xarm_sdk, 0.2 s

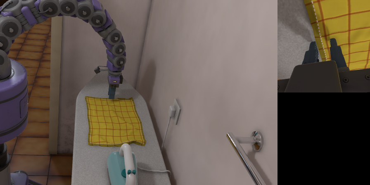R 566 175 913, 0 0 -100, 4 -100 0, 27. Base. Camera 387 -1196 1742, 20 85 -49, 98 -14 16
arm.set_servo_cartesian([566.5, 175.4, 912.8, 180.0, 0.2, 2.2])
arm.set_gripper_position(244)
base.move(0.0, 0.0, 0.0)

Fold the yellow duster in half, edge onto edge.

arm.set_servo_cartesian([566.0, 174.7, 898.1, 180.0, 0.0, 2.2])
base.move(0.1, 0.1, 0.0)
